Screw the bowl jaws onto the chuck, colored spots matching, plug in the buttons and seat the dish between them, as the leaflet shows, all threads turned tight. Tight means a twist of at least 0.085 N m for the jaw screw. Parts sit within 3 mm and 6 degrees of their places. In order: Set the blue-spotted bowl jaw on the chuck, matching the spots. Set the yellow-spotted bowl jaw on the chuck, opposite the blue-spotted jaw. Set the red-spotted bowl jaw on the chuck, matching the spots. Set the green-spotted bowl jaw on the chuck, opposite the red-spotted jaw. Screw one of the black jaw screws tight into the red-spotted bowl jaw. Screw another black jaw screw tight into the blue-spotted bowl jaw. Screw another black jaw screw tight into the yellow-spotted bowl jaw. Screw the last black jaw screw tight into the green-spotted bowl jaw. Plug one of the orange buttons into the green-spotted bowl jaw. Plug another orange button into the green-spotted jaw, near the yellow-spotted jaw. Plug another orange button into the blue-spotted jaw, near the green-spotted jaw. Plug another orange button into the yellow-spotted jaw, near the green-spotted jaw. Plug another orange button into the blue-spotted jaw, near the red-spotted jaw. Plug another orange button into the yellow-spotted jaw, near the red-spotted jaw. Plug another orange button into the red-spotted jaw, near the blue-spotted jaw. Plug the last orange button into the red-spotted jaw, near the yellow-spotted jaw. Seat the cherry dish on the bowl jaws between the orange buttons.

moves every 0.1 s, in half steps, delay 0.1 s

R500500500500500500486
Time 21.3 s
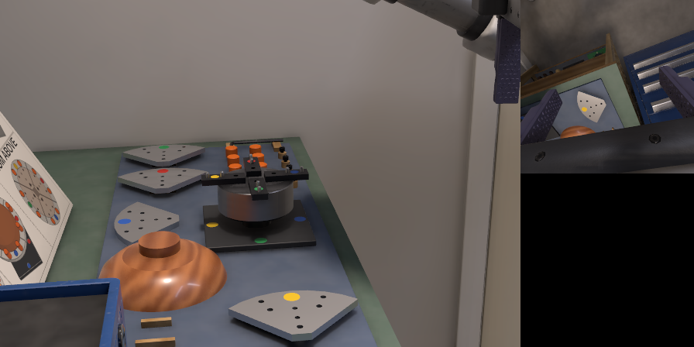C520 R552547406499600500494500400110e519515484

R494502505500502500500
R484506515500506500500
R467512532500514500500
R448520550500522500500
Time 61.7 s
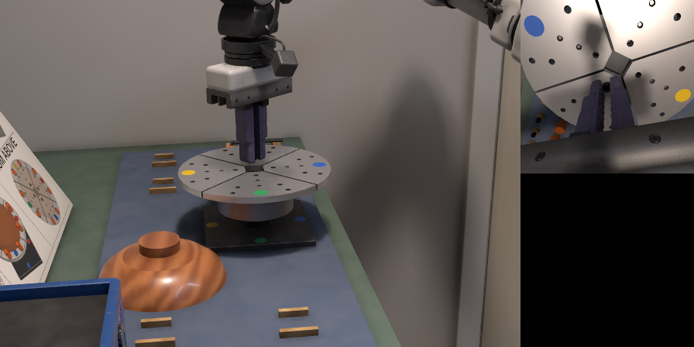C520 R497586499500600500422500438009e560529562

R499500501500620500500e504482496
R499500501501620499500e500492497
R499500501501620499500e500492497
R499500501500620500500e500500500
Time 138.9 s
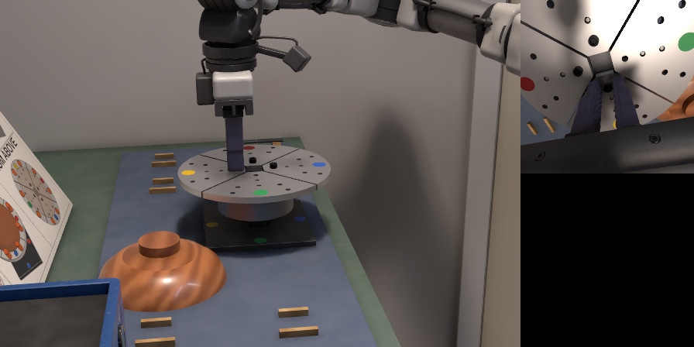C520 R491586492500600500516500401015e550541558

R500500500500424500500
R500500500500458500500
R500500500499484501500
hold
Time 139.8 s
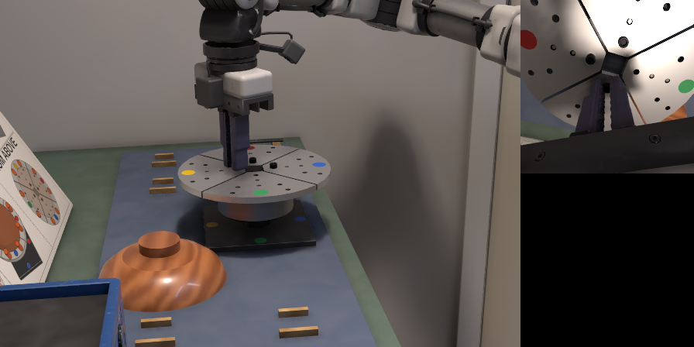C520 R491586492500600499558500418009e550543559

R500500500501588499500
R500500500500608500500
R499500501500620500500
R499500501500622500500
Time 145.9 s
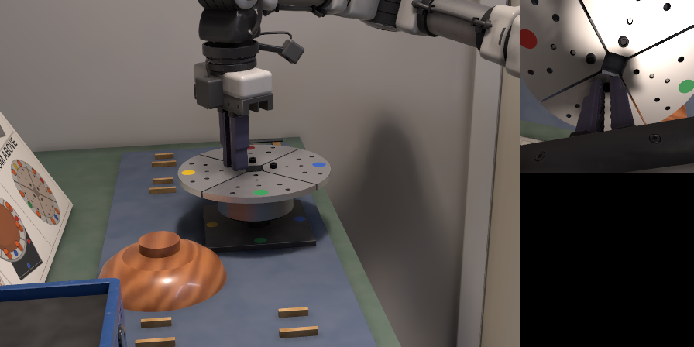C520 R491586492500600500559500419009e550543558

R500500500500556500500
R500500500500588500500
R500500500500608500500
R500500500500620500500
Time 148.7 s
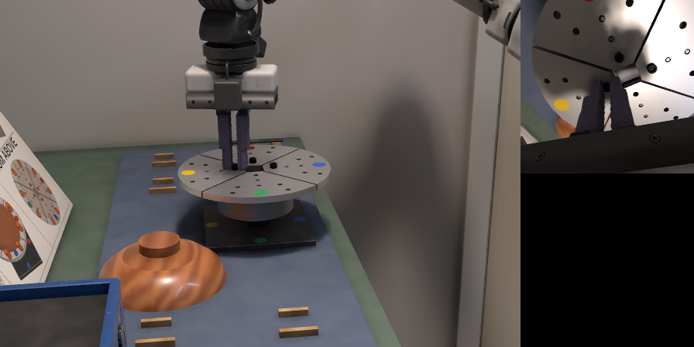C520 R491586492500600500598500481009e554524556

R500498500500462500500
R500498500500416500500
R500498500500392500500
R500500500501380501500
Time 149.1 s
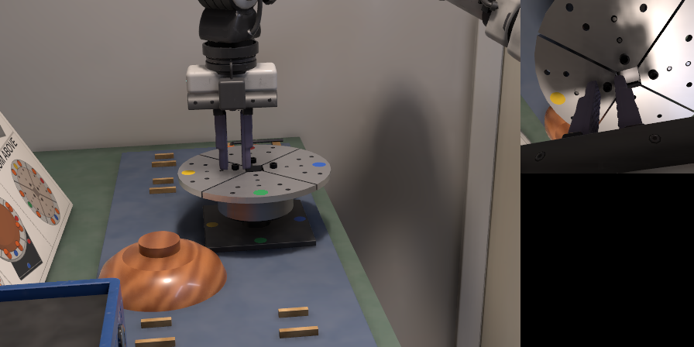C520 R491586492500600499599500513015e554525557

R500500500501378501500
R501500499500378500500e491538505
R500500500500378500500
R500502500500378500500
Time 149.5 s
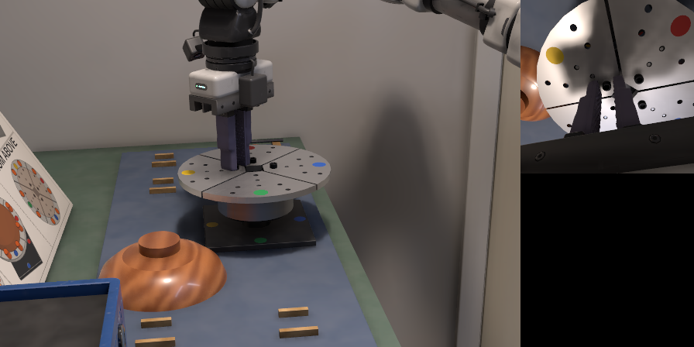C520 R491586492500600500555500584016e552532558

R500500500501378501500
R500500500500378500500
R500500500500378500500
R500500500500378500500
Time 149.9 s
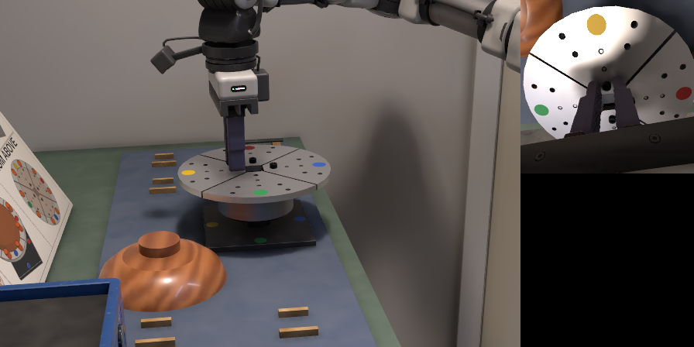C520 R491586492501600500472500596016e550538558

R501500499499378501500
R500500500499378501500e497512500
R500502500500378500500e504490502
R500500500501378501500
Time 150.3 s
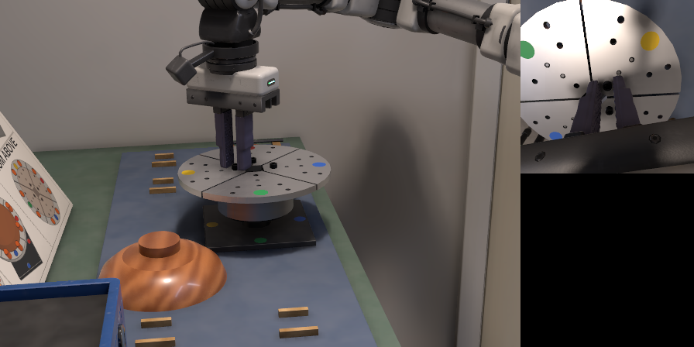C520 R491586492500600500409500541016e550542559

R500500500500378500500
R500500500500378500500
R500500500500380500500e503488500
R500500500500380500500
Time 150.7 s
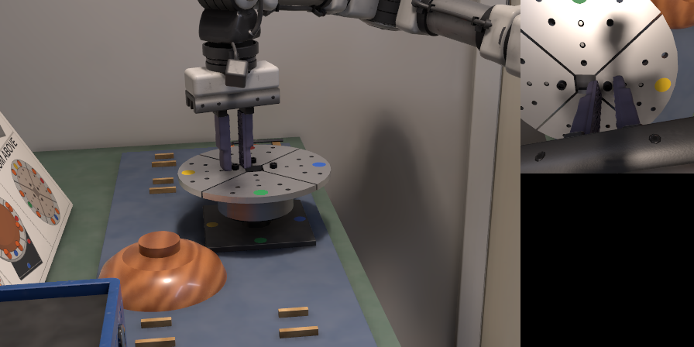C520 R491586492500600500410500457016e549542558

R500500500500378500500
R500502500500378500500
R500500500499378501500e504492502
R500498500500378500500e504484502
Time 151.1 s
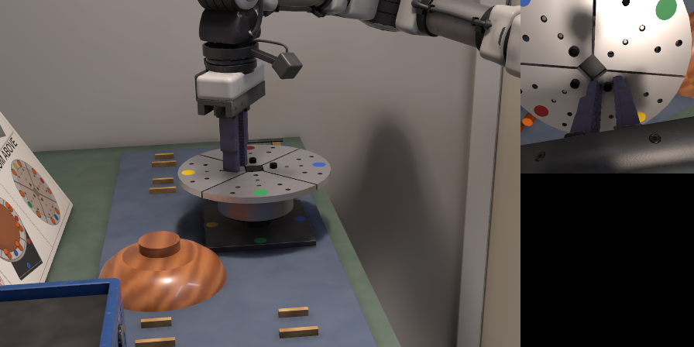C520 R491586492500600500473500404016e549543558

R500498500500382500485
R500500500500400500500
R500502500500424500500
R500500500500456500500
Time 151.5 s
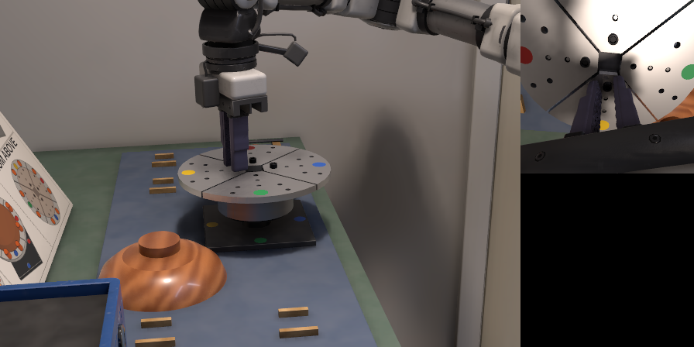C520 R491586492500600500548500412012e550542558

hold
hold
hold
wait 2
R500500500500526500500
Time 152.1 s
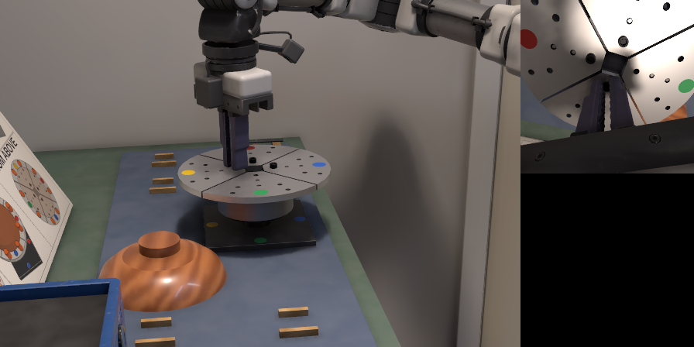C520 R491586492500600500558500419008e549543558

R500500500500556500500
R500500500500588500500
R500500500500608500500
R500500500500618500500
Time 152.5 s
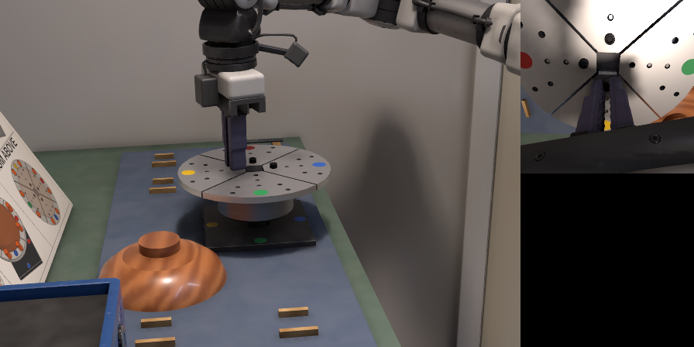C520 R491586492500600500527500404008e550541558

R500500500500622500500
R500500500500622500500
R500500503500622500500
R500500503500622500500
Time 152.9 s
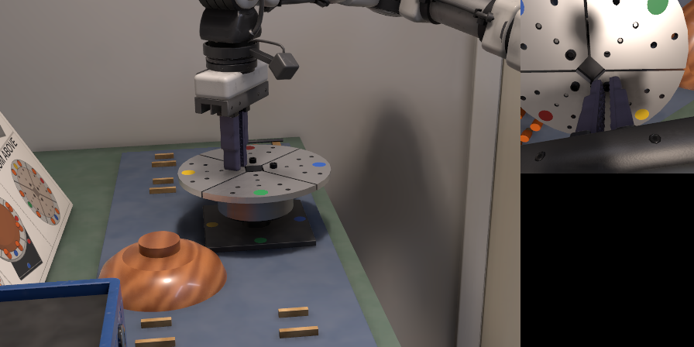C520 R491586492500600500445500416008e551536558

R500500503501622499500
R500500503501622499500
R500500503500622500500
R500500503500622500500
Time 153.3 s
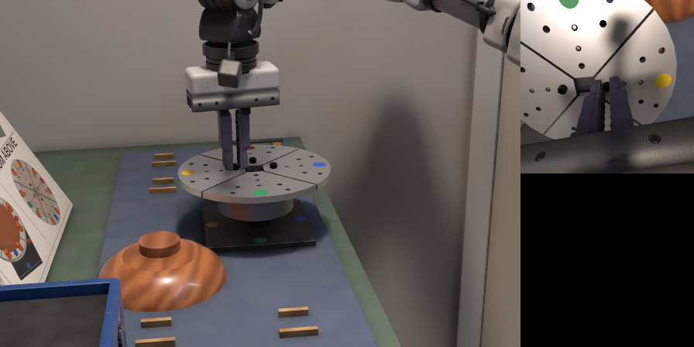C520 R491586492500600500401500487008e552530558

R500500503500622500500
R500500503500622500500e507474493
R500500503501622499500e503492497
R500498503500622497500
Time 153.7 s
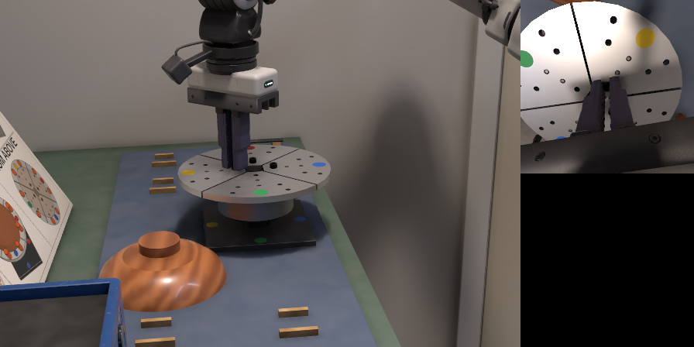C520 R491586492500600500426500567008e554524556

R501500501499622499500e501500501
R501498501500622500500e503500503
R501498501500622500500e500498500
R501498501501622499500e499504501
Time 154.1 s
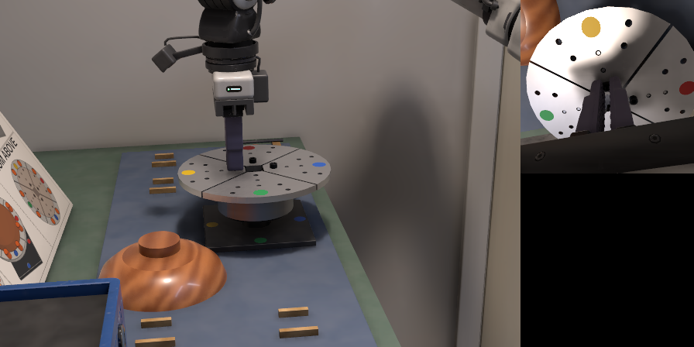C520 R491586492500600500502500600008e554524556

R501498501500622497500
R501498501499622499500e500504500
R501498501500622500500e500502500
R501498501500622500500
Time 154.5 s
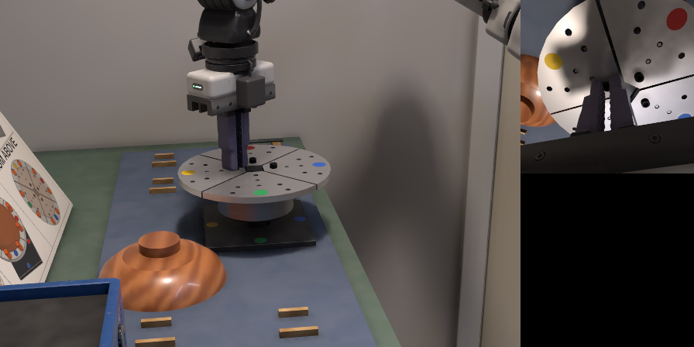C520 R491586492500600500578500563008e554524556

R500498500499618499500e497504500
R500498500500600497500
R500498500500572500510
R500498500500516500507e500500500
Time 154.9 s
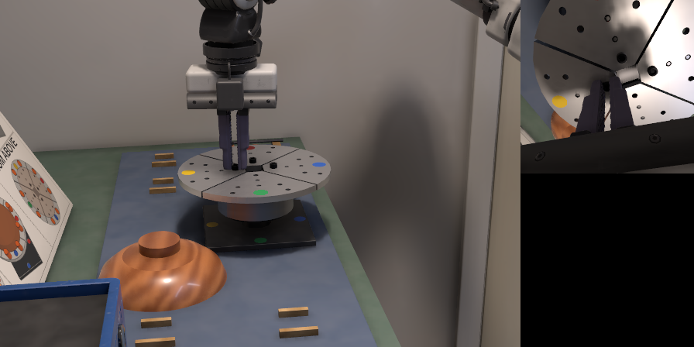C520 R491586492500600500599500488008e554524556

R500498500500462500500
R500498500500416500500
R500498500500392500500
R500500500500380500500
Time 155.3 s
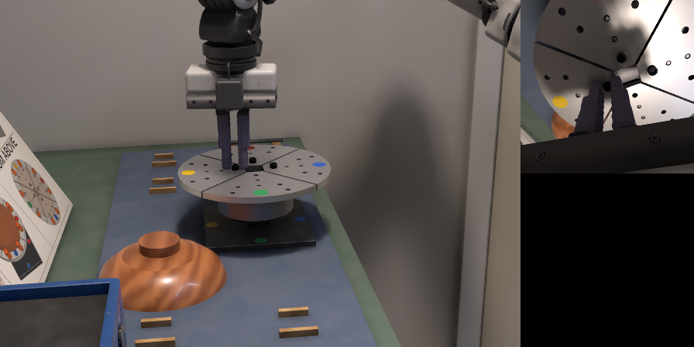C520 R491586492500600500600500503015e553526557

R500502500500378500500
R500502500501378501500
R500502500501378501500
R500500500500378500500e493534504
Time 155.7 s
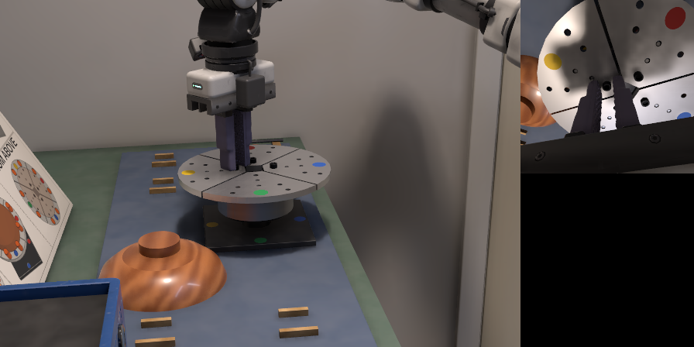C520 R491586492500600500563500578015e552532558

R501500499500378500500
R500500500500378500500
R500500500500378500500
R500500500500378500500
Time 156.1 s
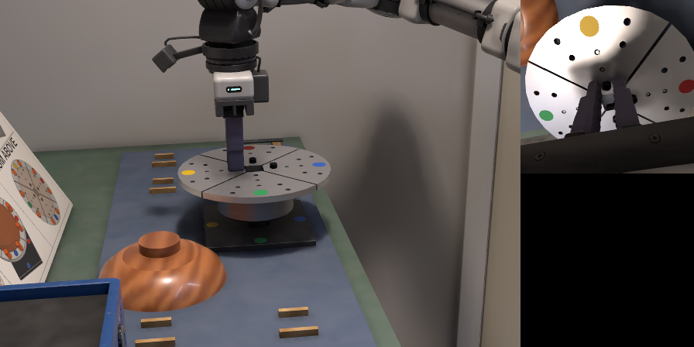C520 R491586492500600500482500598015e550538558

R500502500499378501500
R500500500499378501500e501502501
R500500500500378500500e504488502
R500498500501378501500
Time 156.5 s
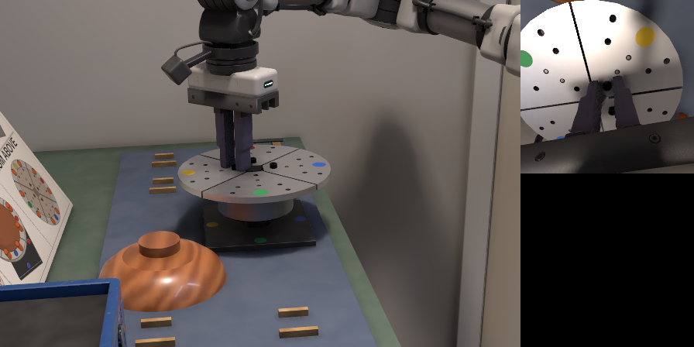C520 R491586492500600500413500550015e550541559

R501500499500378500500
R500500500500378500500
R500500500500378500500e503488500
R500500500500378500500
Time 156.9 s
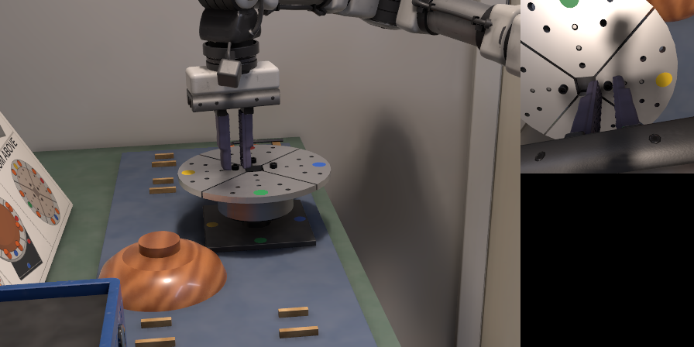C520 R491586492500600500406500467015e550542558

R500500500500380500500
R500502500500378500500
R500500500499378501500e504492502
R500500500500378500500e504484502
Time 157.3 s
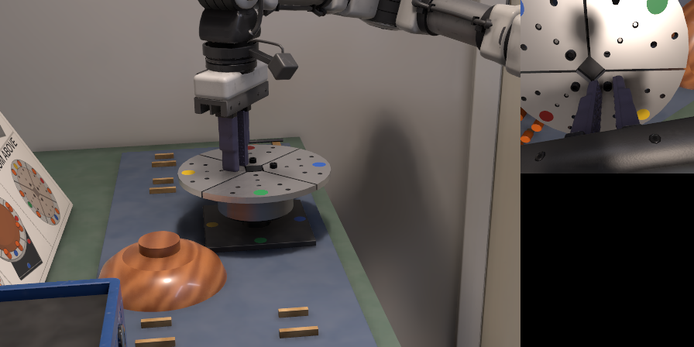C520 R491586492500600500464500407015e549543558

R500500500501382501485
R500500500500400500500
R500500500500424500500
R500500500500458500500
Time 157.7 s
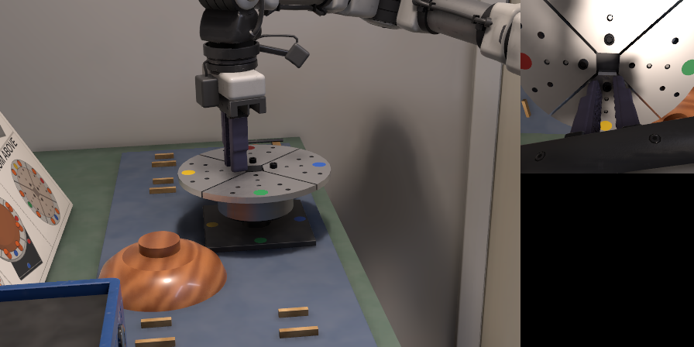C520 R491586492500600500542500409011e550542559

R500500500500484500500
hold
hold
hold
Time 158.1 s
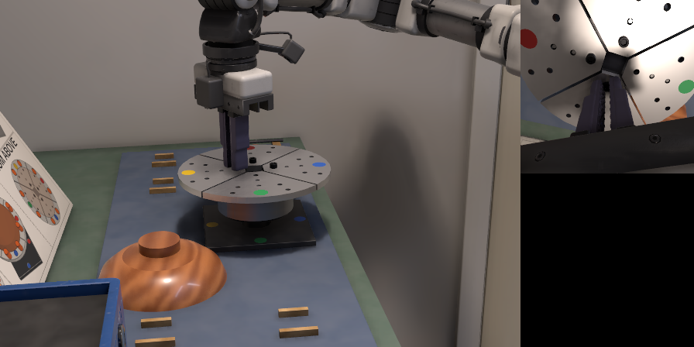C520 R491586492500600500559500419008e549543558

hold
R500500500500528500500
R500500500500558500500
R500500500500586500500
R500500500500604500500
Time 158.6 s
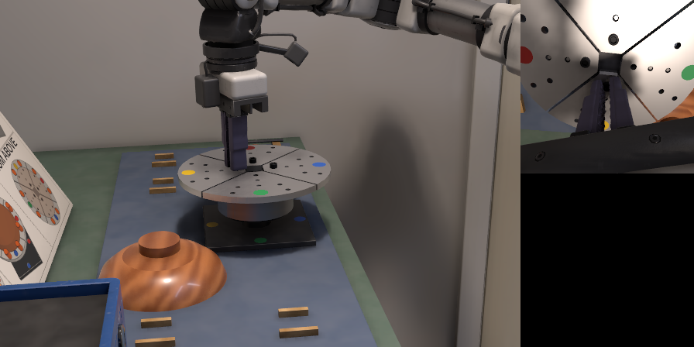C520 R491586492500600500536500407008e550542559

R500500500500612500500
R500500500500614500500
R499500501500616500500
R499500501500616500500
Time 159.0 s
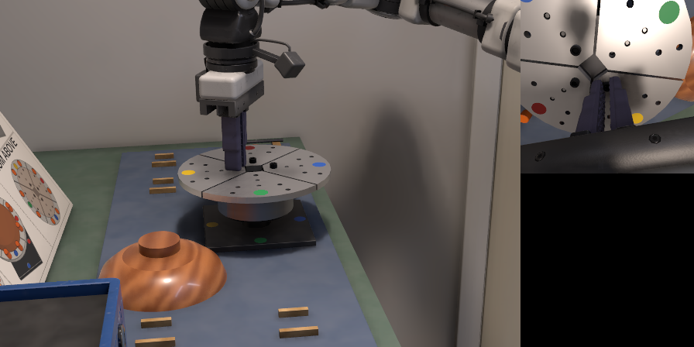C520 R491586492500600500459500409008e551538558

R500500503500616500500
R500500503500616500500
R500498503499616499500
R500498503499616499500
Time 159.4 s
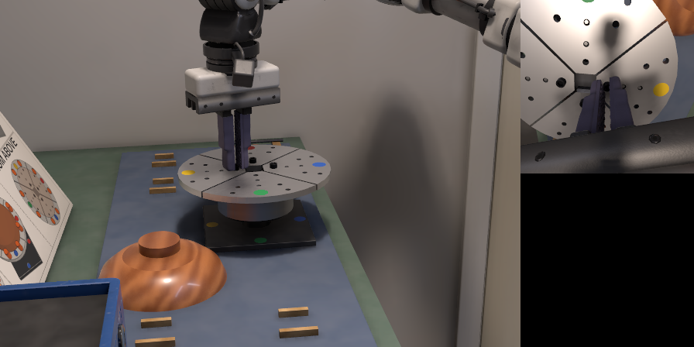C520 R491586492500600500405500468008e552532558

R500498503500616500500
R500498503501616499500
R500498503501616499500
R500498503501614499500e505478493
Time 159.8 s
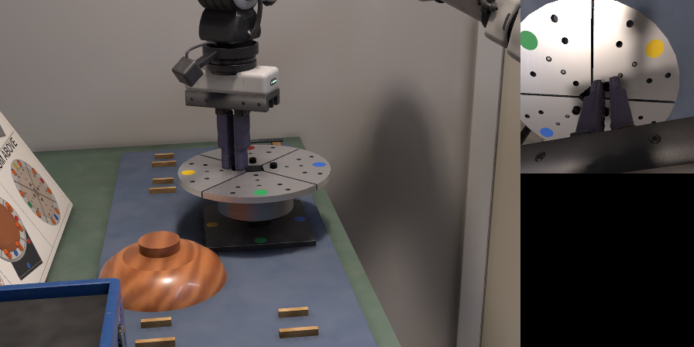C520 R491586492500600499412500548008e553527557

R500498503501600499500e501498499
R500498503501584499500
R501498501500576500500
R501498501500576500500e501500501
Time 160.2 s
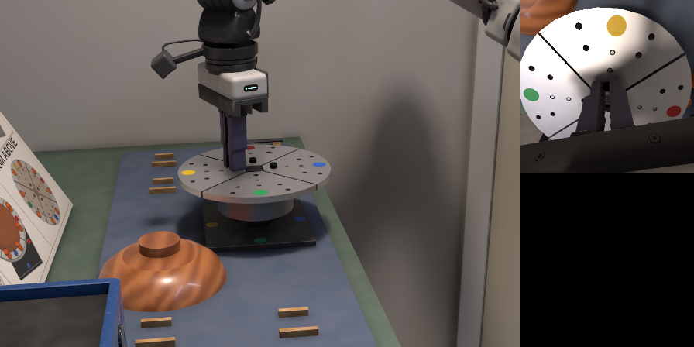C520 R491586492500600500461500592008e554524556

R501498501501574499500e497516506
R501498501501574499500
R501498501500574500500
R501498501500574500500e506484497
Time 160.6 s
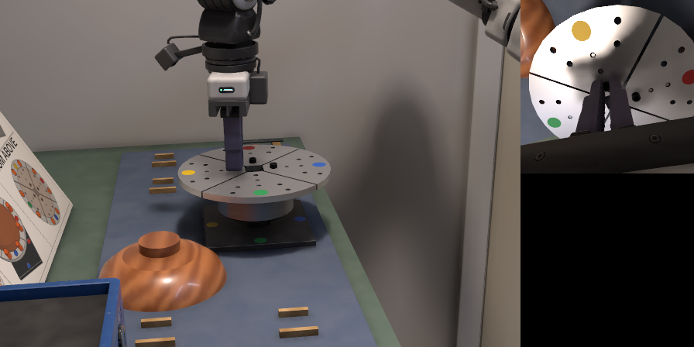C520 R491586492500600500514500599008e553524556

R501498501499574499500e497512503
R501498501499574499500
R501498501500574500500e501496499
R501498501501572499500
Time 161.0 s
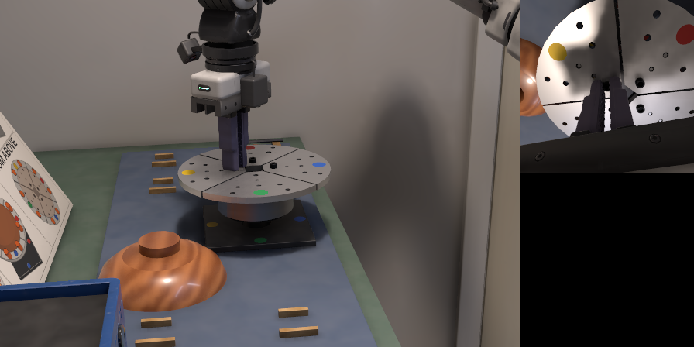C520 R491586492500600499561500579008e554524556

R500500500500500500500
hold
hold
hold
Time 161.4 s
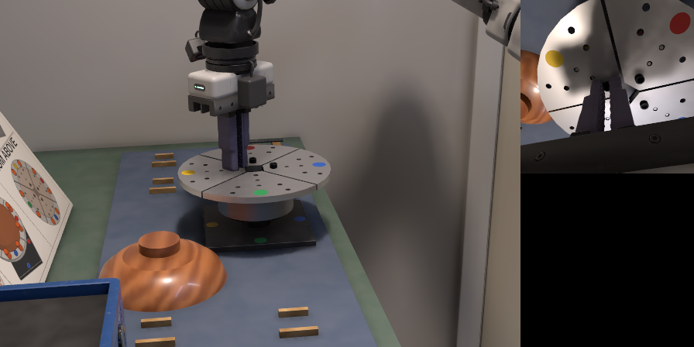C520 R491586492500600500566500575008e554524556

hold
R500500500500500500510
hold
hold
hold
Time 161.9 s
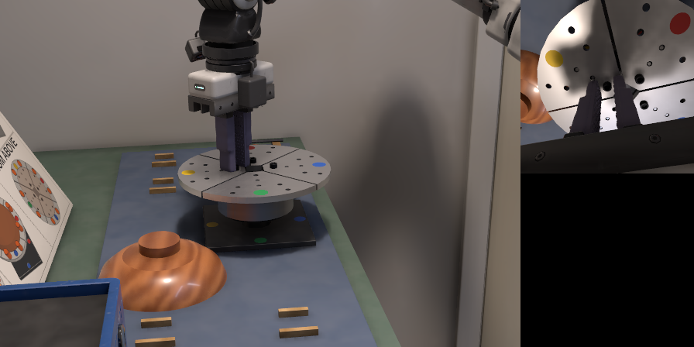C520 R491586492500600500566500575018e554524556

hold
R500492500
R501480501500498500504
R505478520500482500500
R511484547500460500500
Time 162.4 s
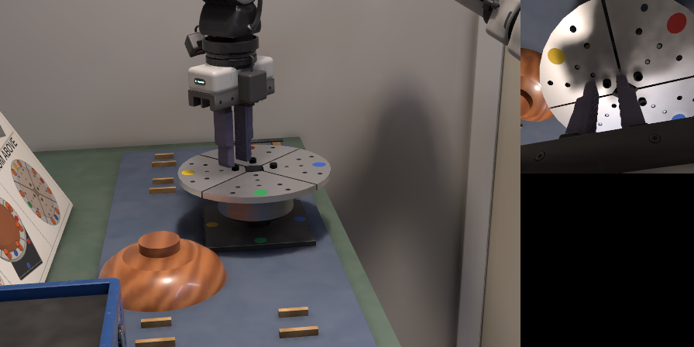C520 R491584492500600500565500576022e554523556

R518492573500438500500
R521496589500422500500
R523500596501414501500
R522502599501412501500
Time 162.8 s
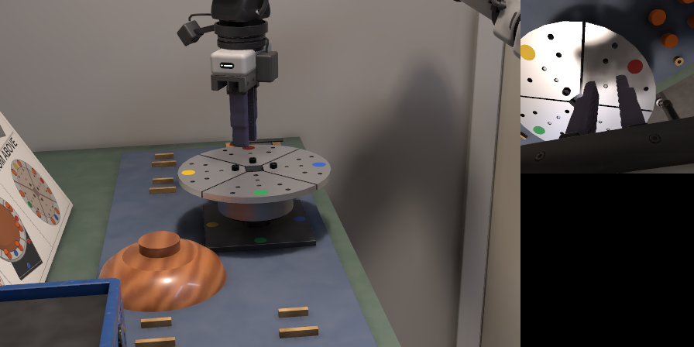C520 R495582508500600499525501597022e563527563

R524502600501412501500
R524500600500412500500
R524500600501412499500
R522500599501412499500
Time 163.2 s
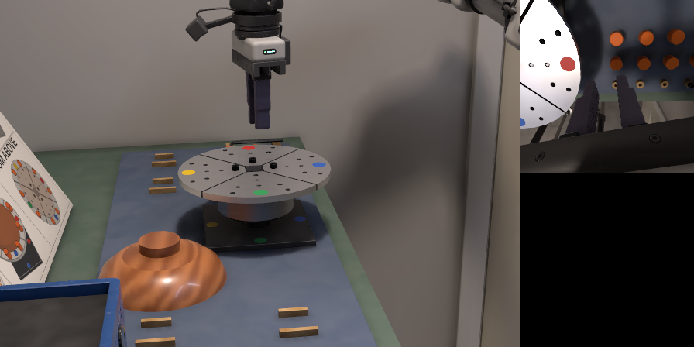C520 R499582528500600499464501593022e577534570

R524500597501412501500
R524502600501412501500e558498510
R524514600501412501500e552496507
R524530597503414500500
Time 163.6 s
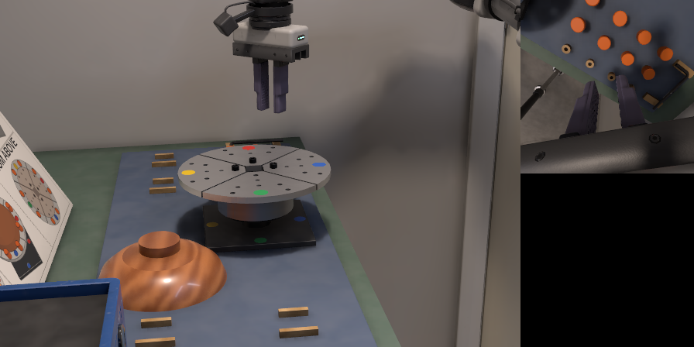C520 R504583549500600500416500555022e588539573

R520554579501428499500
R513572553501450499500
R506568527500474500500
R502550511500490500500
